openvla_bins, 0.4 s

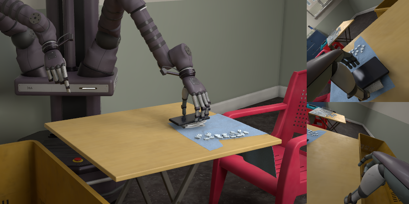R -332 -59 1972, 25 92 31, 22 26 -94, 68, tips 15 -15 140, 15 100 141, 7 35 80, -9 32 70, -22 32 63. L 146 51 2005, 0 96 26, -47 -24 85, 84, tips 15 7 140, 21 -92 141, 4 -92 141, -12 -92 136, -28 -94 121. Camera 613, 1 -97 -26

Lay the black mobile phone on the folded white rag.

128 128 128 128 128 128 152 128 128 128 128 128 128 128 128 128 128 128 128 128 128 128 125 90 120 128 128 128 187 128 128 128 128 128 128 128 128 128 128 128 128 128 128 128
